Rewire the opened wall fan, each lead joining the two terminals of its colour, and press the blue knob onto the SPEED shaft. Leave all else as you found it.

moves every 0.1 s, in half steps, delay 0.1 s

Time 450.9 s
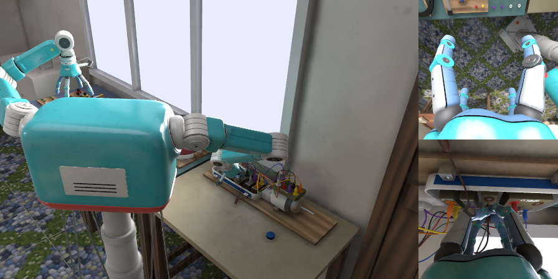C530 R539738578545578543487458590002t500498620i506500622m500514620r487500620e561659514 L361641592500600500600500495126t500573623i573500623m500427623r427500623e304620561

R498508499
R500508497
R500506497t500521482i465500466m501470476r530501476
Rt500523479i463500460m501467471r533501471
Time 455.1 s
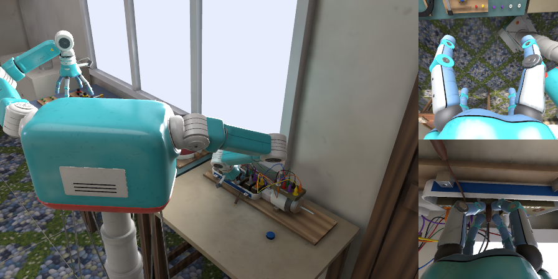C530 R539741578544579542487459590017t500486621i513500621m500517621r485500621e560660514 L361641592500600500600500495126t500573623i573500623m500427623r427500623e304620561

R492484491t500495502i506500502m500502502r496500502
R483470480499500502500i511500505m500503503r494500504
R476456458487496509500m500503503r494500504
R473454437472494520500m500501501r497500501
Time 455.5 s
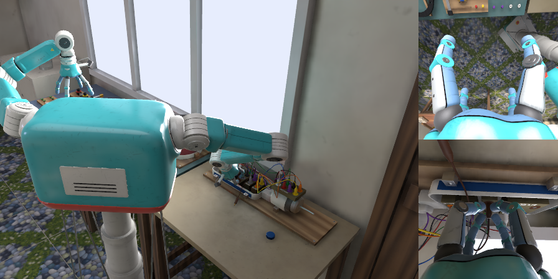C530 R535737573541582540487462592023t500482623i517500623m500519623r481500624e562656513 L361641592500600500600500495126t500573623i573500623m500427623r427500623e304620561

R481470430457492531500r500500499
R491492434448488539500t500497500i504500500m500502499r498500499
R498508438445488545500t500497500
R502520443447488546500
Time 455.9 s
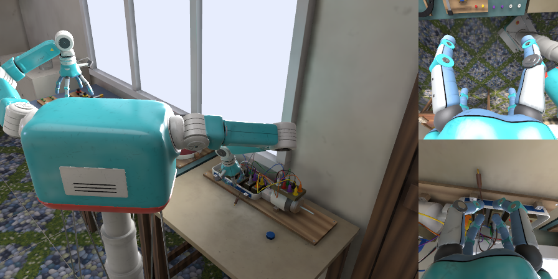C530 R532734559514599509486493599027t500480623i520500623m500520623r480500623e566643509 L361641592500600500600500495126t500573623i573500623m500427623r427500623e304620561

R505540454449488546500
R508554470456490541500
R505550488475494526500
R504536498
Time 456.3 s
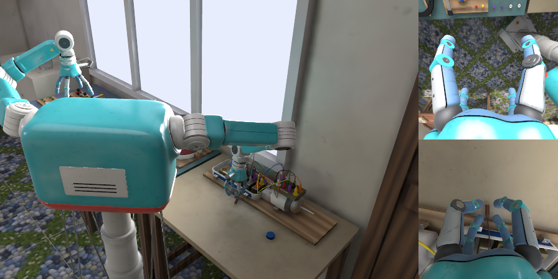C530 R533744552487597480478517596029t500479623i522500623m500521623r478500623e565647512 L361641592500600500600500495126t500573623i573500623m500427623r427500623e304620561

R501518498
R500504497500500500500
hold
hold
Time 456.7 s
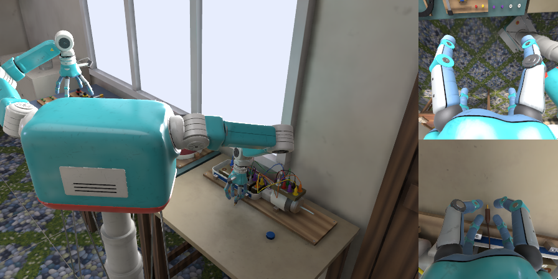C530 R533747552486597479478517596029t500479623i522500623m500521623r478500623e564649512 L361641592500600500600500495126t500573623i573500623m500427623r427500623e304620561

hold
hold
R503506503504498498500
R505514507510498495500
R508522509512496492500
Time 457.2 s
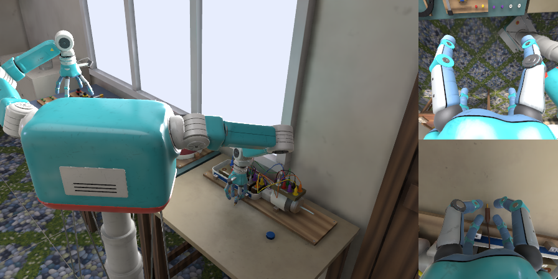C530 R534749553488598482477515596029t500479623i522500623m500521623r478500623e564650512 L361641592500600500600500495126t500573623i573500623m500427623r427500623e304620561

R511526512512496492500
R509522511
R506512508504500498500
R502504504
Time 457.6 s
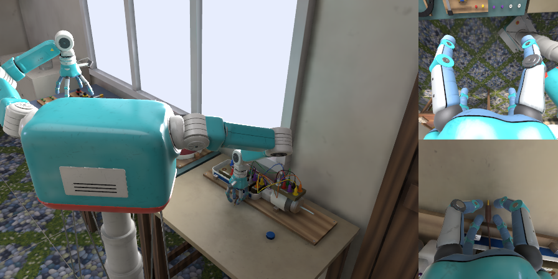C530 R536754555492599488476510597029t500479623i522500623m500521623r478500623e563653512 L361641592500600500600500495126t500573623i573500623m500427623r427500623e304620561

hold
R500498500
Rt500504500i496500500m500497500r504500500
Rt500505500i495500500m500496500r505500500
Rm500496500
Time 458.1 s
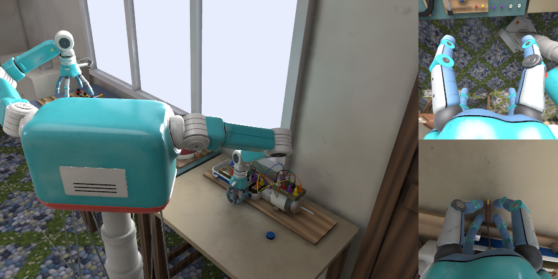C530 R536754555492599488476510597025t500481623i520500623m500520623r481500623e563653513 L361641592500600500600500495126t500573623i573500623m500427623r427500623e304620561

Rt500505500i495500500m500496500r505500500
Rt500505500i495500500m500496500r505500500
Ri495500500m500496500r505500500
Rt500505500i495500500m500499500r501500500
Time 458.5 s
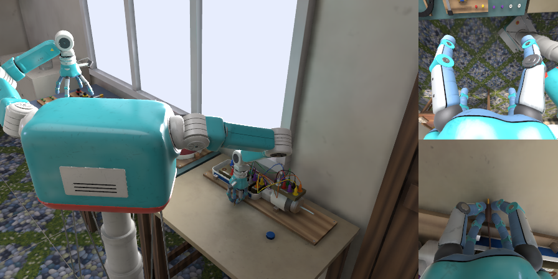C530 R536754555492599488476510597016t500487623i514500623m500516623r485500624e563653513 L361641592500600500600500495126t500573623i573500623m500427623r427500623e304620561

Rt500505500i495500500m500501500
Rt500505500i495500500
Rt500505500i494500500
Rt500506496i490500494m500488494r512500494
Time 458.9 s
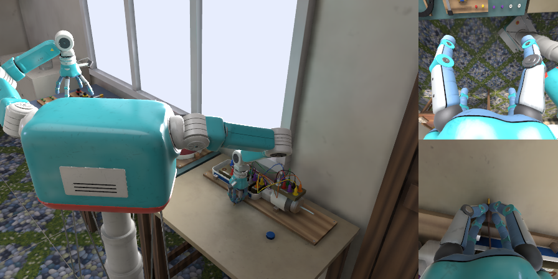C530 R536754555492599488476510597013t500491624i510500624m500518624r484500624e563653513 L361641592500600500600500495126t500573623i573500623m500427623r427500623e304620561

Rt500511492i481500487m500478488r521500488
Rt500507494i486500490m500483491r517500491
Rt500506496m500484492r517500491
Rt500507496i487500492
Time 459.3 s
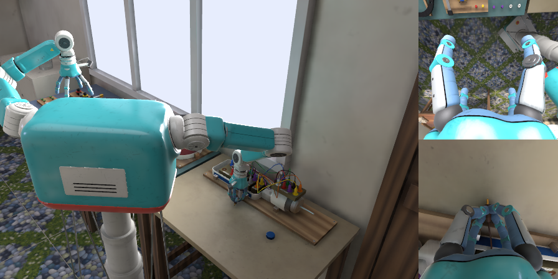C530 R536754555492599488476510597006t500495621i507500622m500515622r486500623e563653513 L361641592500600500600500495126t500573623i573500623m500427623r427500623e304620561

Ri485500491m500483492r518500490
Rt500509495i484500490m500482490r519500489
Rt500509494i483500489m500481489r520500488
Rt500510494i482500488m500480488r522500487
Rt500511493i481500487m500479487r523500486
Rt500511492i480500485m500478486r524500485
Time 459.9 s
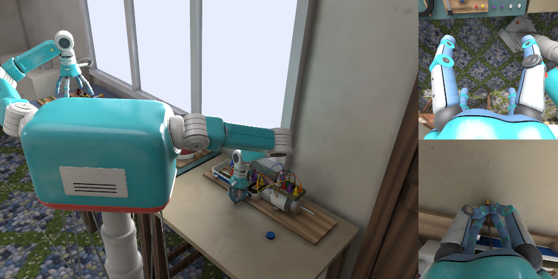C530 R536754555492599488476510597006t500495621i507500622m500514623r487500623e563653513 L361641592500600500600500495126t500573623i573500623m500427623r427500623e304620561

Rt500512492i479500485m500477485r524500484
Rt500513491i478500484m500476484r525500483
Rt500513491i477500483m500475483r526500482
Rt500514490i476500482m499474482r527500481
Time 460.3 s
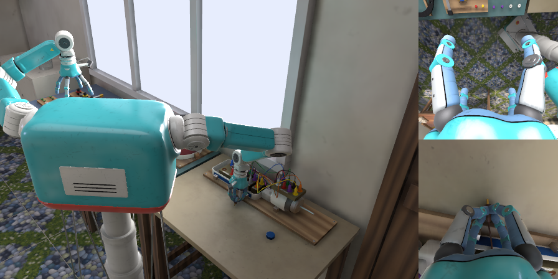C530 R536754555492599488476510597005t500496620i507500621m500514622r487500623e563653513 L361641592500600500600500495126t500573623i573500623m500427623r427500623e304620561

Rt500515489i475500481m499473481r528500480
Ri474500480m499472481r529500479
Rt500516488i474500478m499471479r530500478
Ri473500478r531500477
Rt500517487i472500476m499469477r532500475
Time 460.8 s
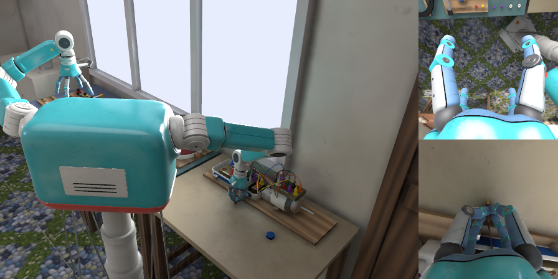C530 R536753555492599488476510597004t500496620i506500621m500514622r487500622e563653513 L361641592500600500600500495126t500573623i573500623m500427623r427500623e304620561

Ri471500475m499469476
Rt500518486i471500474m499468475r533500473
Rt500519485i470500473m499467474r534500472
Ri469500472m499467473r535500471
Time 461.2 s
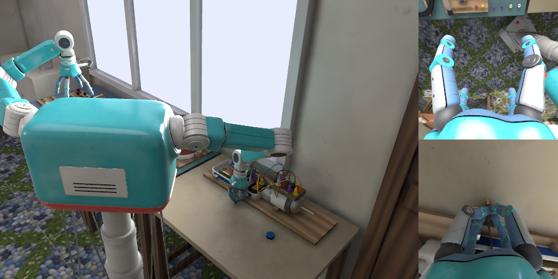C530 R536753555492599488476510597003t500497620i506500621m500513622r487500622e563653513 L361641592500600500600500495126t500573623i573500623m500427623r427500623e304620561

Rt500520484i469500471m499466472r536500470
R501498498i468500470m499465471r536500469
R498484499t500520483i467500468m499464469r536500468e503488503
R496466502500500497500i467500467m499464468r536500467e507474501
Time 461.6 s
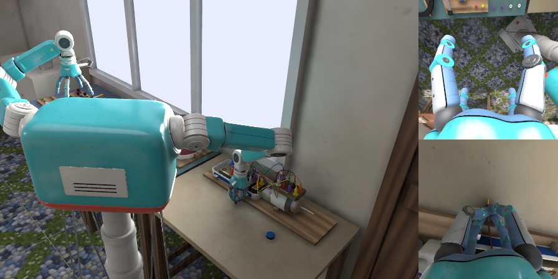C530 R536752555492599488476510597002t500498619i506500621m500513622r489500622e564652513 L361641592500600500600500495126t500573623i573500623m500427623r427500623e304620561

R485436511504510490500t500520482i466500466m499463467r537500466e507466504
R472416520506520478500i465500465m499462466r537500465e506462508
R454412537512532468500t500521480i465500463m500462464r538500463e495476530
R440422551516540461500i464500462m500461463r538500462
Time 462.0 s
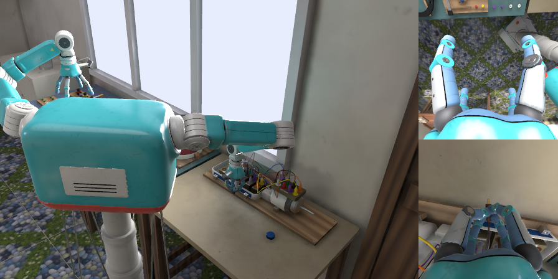C530 R531737560505600493491508599001t500498619i506500621m500513622r489500622e564645515 L361641592500600500600500495126t500573623i573500623m500427623r427500623e304620562

R437438564523544459500t500522480i464500461m500461462r539500461
R441452574527546457500t500522479i464500460m500461461r539500460
R451470582531546458500
R458486591534544461500
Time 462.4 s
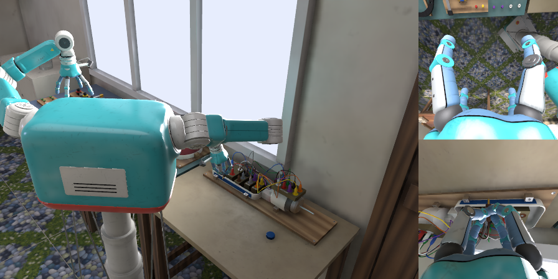C530 R519727576535594504522487597001t500498618i506500621m500513622r489500622e554653532 L361641592500600500600500495126t500573623i573500623m500427623r427500623e304620562

R467502599537540463500
R476514601537536466500
R502528584531528474500
R526536559521518481500
